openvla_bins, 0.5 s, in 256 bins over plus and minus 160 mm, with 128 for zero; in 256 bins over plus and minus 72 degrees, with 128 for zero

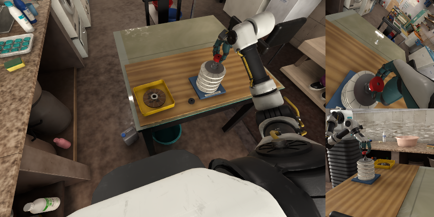R 271 -252 666, 0 51 86, -21 -84 50, 33, tips 15 20 125, 24 69 125, 6 68 126, -10 43 56, -22 42 51. Base. Camera 670, 0 -51 -86

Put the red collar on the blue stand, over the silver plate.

128 132 136 128 128 128 47 128 128 128 128 128 128 128 128 128 128 128 128 128 128 128 128 128 128
